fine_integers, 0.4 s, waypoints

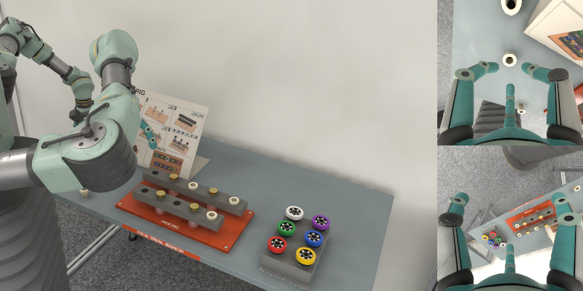R 382 14 446, 0 0 -100, 0 100 0, 142, tips 0 -82 147, 71 41 147, -71 41 147. L 155 659 97, -1 0 -100, 91 42 0, 46, tips 0 31 146, 27 -15 146, -28 -15 147. Base. Camera 512 -812 971, 10 85 -52, 100 -7 6
38174,1406,44581,-46,-31385,10,14210,0,-8183,14668,7070,4081,14674,-7071,4081,14674,15550,65897,9746,-16897,-26429,34,4630,0,3097,14605,2675,-1531,14608,-2762,-1548,14699,0,0,0

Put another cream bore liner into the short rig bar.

38286,1459,44545,-43,-31376,25,14210,0,-8180,14669,7068,4079,14675,-7068,4079,14675,15468,66088,5890,-17291,-26256,-54,4616,0,3107,14604,2598,-1574,14598,-2757,-1536,14705,-3,-11,-1
